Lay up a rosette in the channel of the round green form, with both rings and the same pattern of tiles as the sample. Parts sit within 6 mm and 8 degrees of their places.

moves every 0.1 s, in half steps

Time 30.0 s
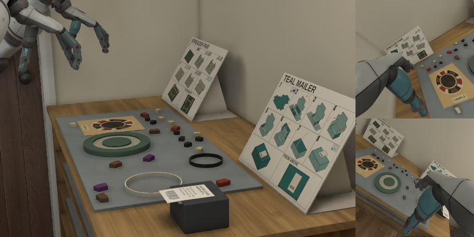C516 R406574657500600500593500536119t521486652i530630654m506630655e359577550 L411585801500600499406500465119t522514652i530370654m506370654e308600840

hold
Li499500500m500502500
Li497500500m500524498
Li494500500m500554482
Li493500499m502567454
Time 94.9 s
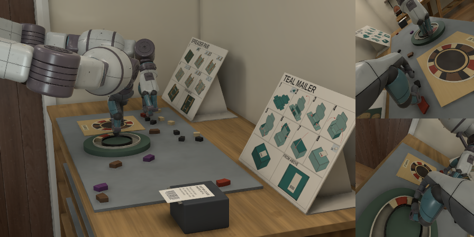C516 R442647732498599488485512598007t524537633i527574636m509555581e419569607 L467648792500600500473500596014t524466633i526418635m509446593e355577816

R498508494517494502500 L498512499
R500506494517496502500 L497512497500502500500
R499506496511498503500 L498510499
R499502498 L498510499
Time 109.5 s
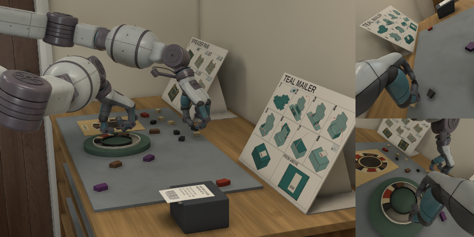C516 R446640705493599509586501551013t524534633i526582636m509554592e407579572 L509640724500600501436499577007t524463633i527426636m509446583e391564784

R494502427493564498500e482520480 L418482502504560505500
R495500429493564498500e485520490 L417490500504562505500
R494502427491564498500e491520496 L416500502504562505500
R494504427492564500500e492522502 L416504502504562505500
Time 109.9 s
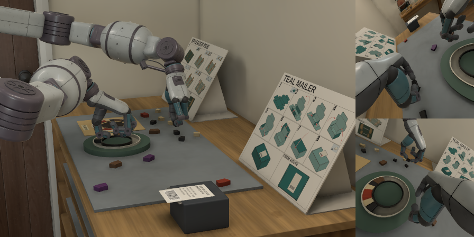C516 R445640690499600508600501509013t524534633i526582636m509554592e403583568 L492638725500600505472495596007t524463633i527426636m509445581e387564791

R495502429492562500500e493520506 L416500502503562503500
R497504428492564502500e494518508 L416498502503562503500
R495508429490564503500 L413498501505562503500
R495512431491562505500 L413502501505562503500
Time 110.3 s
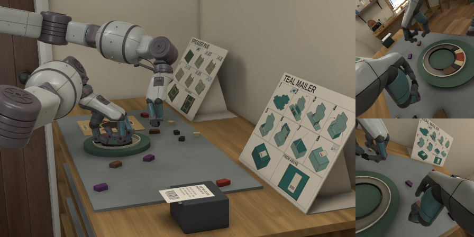C516 R444640675501600505594501465013t524534633i526582636m509554592e401587568 L475638726502600508514492599007t524463633i527426636m509445581e383564795

R494522439493554504500 L416506502505560503500e490494515
R497526451492544502500 L418514502505560503500e489494513
R497526468494530502500 L428520501504552501500e491498511
R499518482497518503500 L440524502502542501500
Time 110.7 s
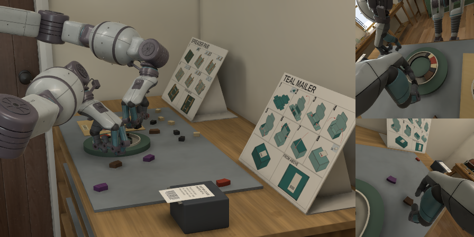C516 R443644665501600502579500438013t524534633i526582636m509554592e399593569 L459640726507599509551489585007t524463633i527426636m509445581e381564799

R498510492497508503500 L459522501502528501500
L475516501501518502500
R500500500 L490508501501508502500
hold
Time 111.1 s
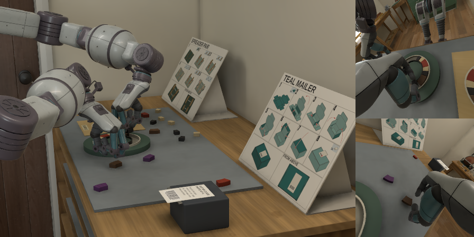C516 R443645664500600500576500435013t524534633i526582636m509554592e398593569 L454643727508599509563488577007t524463633i527426636m509445581e379565799

L499502498
hold
hold
R502502501 L500500500500496500500
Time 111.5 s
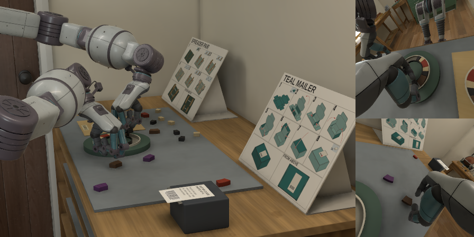C516 R443645664500600500576500435013t524534633i526582636m509554592e398593569 L453643726507599509563488577007t524463633i527426636m509445581e380565799

R505506503 L502502499499488498500
R505508505 L504504499497486497500
R505508505 L502504501498490499500
R505506505500502500500 L501506502
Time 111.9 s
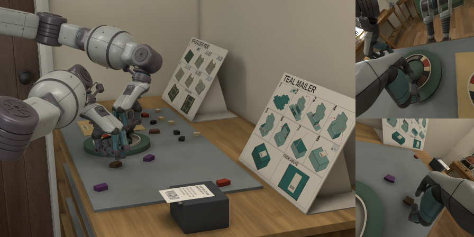C516 R444647664500600500576500435013t524534633i526582636m509554592e398594570 L454644726508599509557488581007t524463633i527426636m509445581e378566800

R507506504 L500508500
R507508504 L499512498
R507508504 L497508497
R505508505 L498504499498498501500
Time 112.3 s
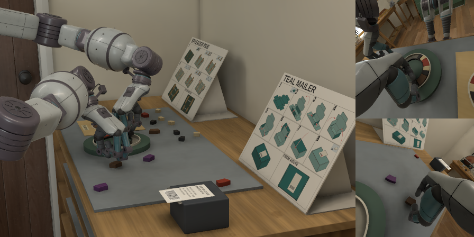C516 R445648665499600500576500435013t524534633i526582636m509554592e399595572 L454646726507599509557489582007t524463633i527426636m509445581e378567800

R504508505 L498504501493496504500
R504508505500502500500 L499506504488496508500t501496499
R505510505 L499508504486496510500
R505510503e503498503 L501506504488498510500
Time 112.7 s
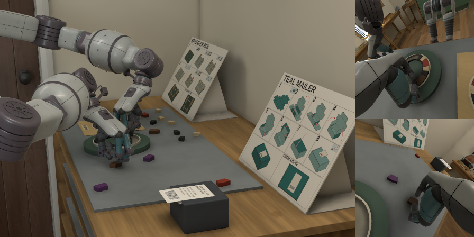C516 R446650666499600500575500434013t524534633i526582636m509554592e399595573 L453647726503600502555497584007t524463633i527426635m509445581e377569800

R502510501 L501502502493498506500
R502508501
hold
hold
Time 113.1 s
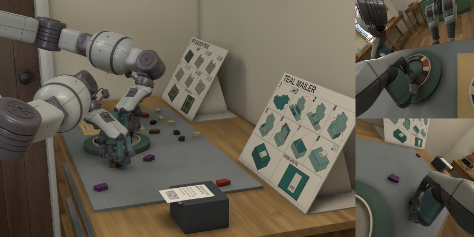C516 R447652667499600500575500434013t524534633i526582636m509554592e399595573 L453647726500600499554500584007t524463634i527427635m509445581e377570800

hold
R500500500499500498500t500502500i500496500 L500502500t501498499i500502499
R499502498t500504500i501495500 Lt500499500i500501500
Rt500504500i501495500 L500502500t500501500i500499500
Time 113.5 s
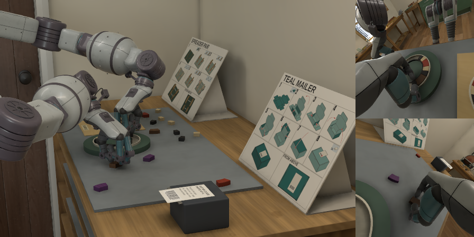C516 R447652667500600500575500434010t524536633i526580636m509554592e399595573 L453647727500600499554500584007t525463634i527426636m509445581e377570800

Ri501495500 L500500500
Rt500502500i500495500 L500488500t500502500i500498500
Ri500495500 L501474502t500503500i499494500m500501504e500482508
Rt500498499i500499499 L509460516500492500500t500504500i499492500m500500507e494474516
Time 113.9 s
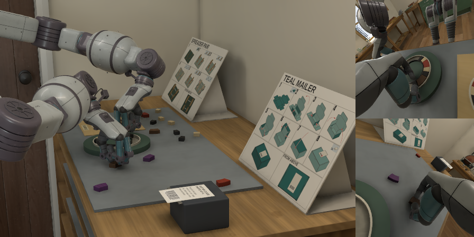C516 R447652667500600500575500434006t524538634i526575636m509554592e399595573 L453645727500600499554500584010t524465634i527424636m509445581e377569800

R498500501t500501498i500498498m500500499 L517458539500480500500t500502500m500501509e484476525
Ri501497498m500499496 L534472578500462500500t499500500m500500507e469482538
R499498502t501504499 L547490610500446500500t500499500m500500505e458488545
R501484502i501496499m500500496 L554500628500436500500t500499500e454494544
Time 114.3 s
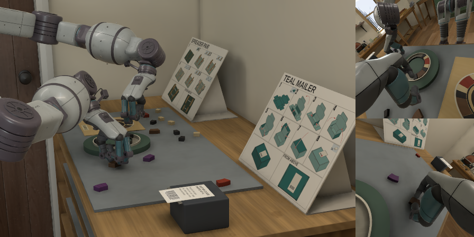C516 R446652666500600500575500434006t524537633i527574635m509553589e399596573 L459639740500600500533500594015t524467634i526418636m509446591e372565807

R501464504m500500496 L557500632500434500500m500500502e455492541
R497450511502494499500m500500496 L557498632499434498500e460490536
R488454524502484501500m500500496 L555504630501436498500e467494530
R480454549503466503500 L556504630501436498500e471496523
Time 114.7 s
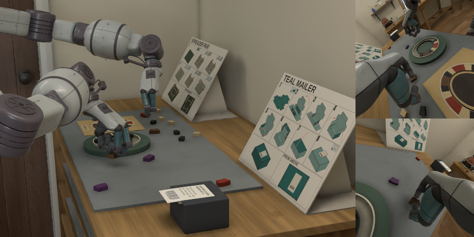C516 R446644669500600501578500437006t524537633i527574636m509554585e401593573 L471639766500600500489500599014t524466633i526418636m509446593e365564814

R472466572502452506500m500501497 L553510626502436499500e480498516
R465486584502444508500 L547524610502444499500e486504510
R466496586502442506500 L539526589501456498500e493506504
R467498584502442508500 L527522561501470498500
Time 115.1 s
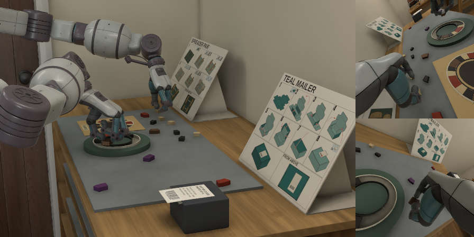C516 R439639684496600501595504469006t524537633i527574636m509555582e405589577 L480643788499600500452500588014t524466633i526418636m509446593e363564815

R467498584502442508500e515484525 L516512537501480498500
R468504586502444508500e516488529 L508508514
R467510584502444506500e515492531
R471518574502452506500e510498528
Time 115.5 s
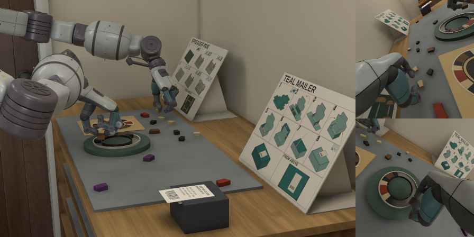C516 R433640701491600498599509508006t524537633i527574636m509555582e408586584 L482644793500600500445500583014t524466633i526418636m509446593e363565815

R479522558502462506500e506500523
R486524539501474504500 L500502500
R492516523503484503500
R496510509502492501500
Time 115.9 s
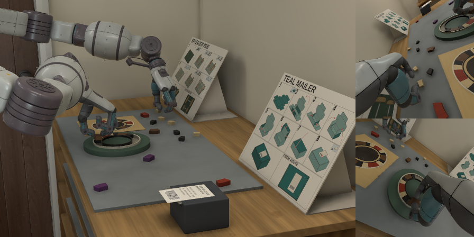C516 R429644710489599496595512528006t524537633i527574636m509555582e409586588 L482645793500600500445500583014t524466633i526418636m509446593e363565815

hold
R500502500
R500500500
hold
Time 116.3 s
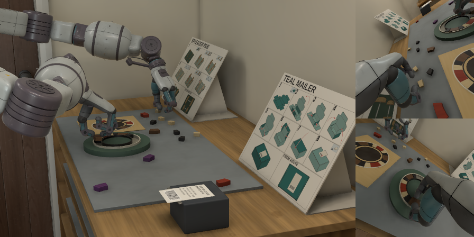C516 R429644711489599497595512529006t524537633i527574636m509555582e409587588 L482645793500600500445500583014t524466633i526418636m509446593e363565815

R500500500501504502500 L498502499
R500502500501510504500 L497504497
R500506500501512504500 L495508495500502500500
R500510500 L495510495
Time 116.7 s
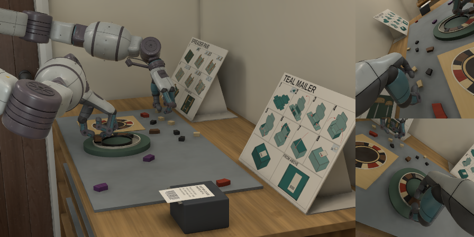C516 R429645710487599498596513524006t524537633i527574636m509555582e409588589 L482646792500600500446500584014t524466633i526418636m509446593e362565815

R501510502 L495510495500504500500
R502506501 L495508497
R502504501501502496500 L497508497500502500500
R500506500504502491500 L497510497500502500500
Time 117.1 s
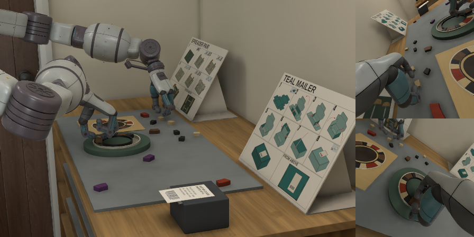C516 R429646711488599499597512523006t524537633i527574636m509555582e408589589 L481647791500600500447500585014t524466633i526418636m509446593e362566815

R494508502505502486500 L497510497
R494508500504502484500 L495510497500502500500
R496504499504502484500e497504497 L497510497500502500500
L497512497
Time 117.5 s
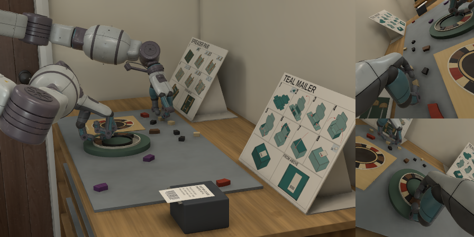C516 R429648711498600502598501522006t524537633i527574636m509555582e407591588 L480650791500600500448500586014t524466633i526418636m509446593e362567815

R500500500 L498510499
hold
L500502500
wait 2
R500502500i500497499m500501499 L500502500t500499500i500502500
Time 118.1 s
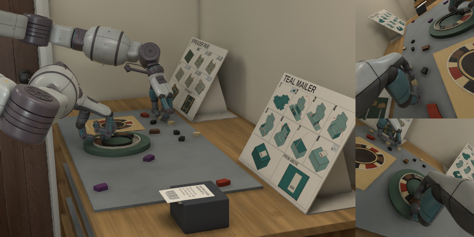C516 R429648711499600502598501522006t524537633i527574636m509555582e407591588 L480651791500600500448500586014t524466633i526418636m509446593e362568815

Rt500501500i500499500m500500499 L499504498500502500500t500495500i500505500
Rt500499500i500501500m500499500 Li500505500
R500498500m500499501 Li501505500
R500488500t500498500 Li501505500
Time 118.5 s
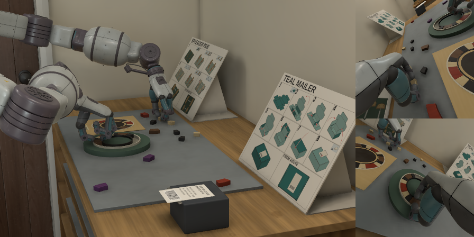C516 R429648711499600502598501522007t524537633i527574636m509554582e407591588 L480651790500600500449500586007t524462634i526423636m509446593e362568814

R501474498500502500500t500497500i499505500m500500504 Lt500499500i501505500
R513460488500506500500t500495500i499508500m500500507 Lt500503499i500501499
R529454471500514500500t500497500m500500508 Lt500500498i500502498m500500498
R559464444500524500500t500499500m500500507e504474468 Lt500498498m500501496
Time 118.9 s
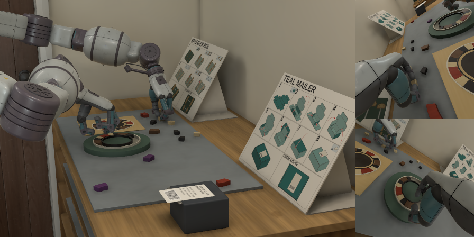C516 R431641709499600502598501517014t524533633i526581636m509554588e408588586 L480651790500600500449500586007t524463633i527426635m509446593e362568814

R583482419498536501500t500501500e497478457 L500498500t500496499i500504499
R598494405498542501500e491484453 L500482500m500500496
R600500402500542500500t500501500e490490457 L499464498500498500500m500500496
R598500405499542498500e491490461 L497452488500492500500m500500496
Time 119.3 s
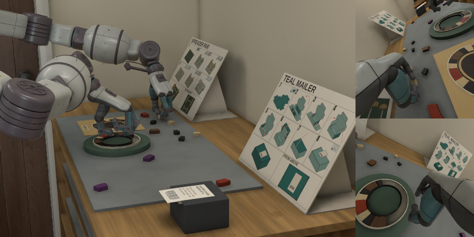C516 R449639691499600502600501491014t524534633i526583636m509554592e407585577 L480648790500600500449500586007t524463633i527426635m509446587e361566815

R598500405498542499500m500500501e494490471 L492450477501482502500m500500496
R598496405498542499500e494488477 L485452454502464501500
R597498407498542499500e497488482 L478464434503450503500m500500497e457442541
R590500413498538499500e499490488 L472480423502446501500e465444532
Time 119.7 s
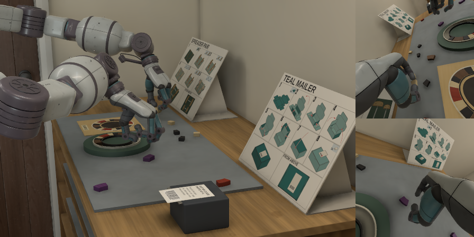C516 R469638672499600501593501463014t524534633i526583636m509554593e405582572 L477639782498600502431497572007t524463633i527426635m509446583e355558822

R583500419499536498500e500492494 L476490428501450502500m500499498e479454522
R581500424499534498500e501492498 L478500434501452502500
R577502425498534499500e504494501 L478502436499452502500e493488506
R579500424498534499500e508492506 L478500434501450502500e496510501
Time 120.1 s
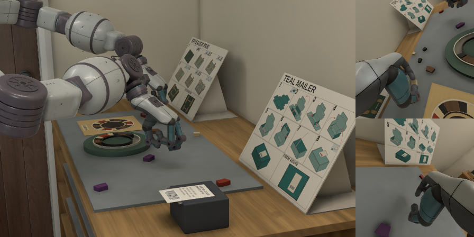C516 R485639656499600501581501441014t524534633i526583636m509554593e406581571 L472638768496600502411495545007t524463633i527426635m509445581e352551825

R584500421498536499500e510490512 L477500430501448504500e501528496
R591500415499538498500e514488519 L477500423501444504500
R597508409499540498500e516490527 L478498421501442504500
R597522407498540499500e516494537 L476500421501440504500
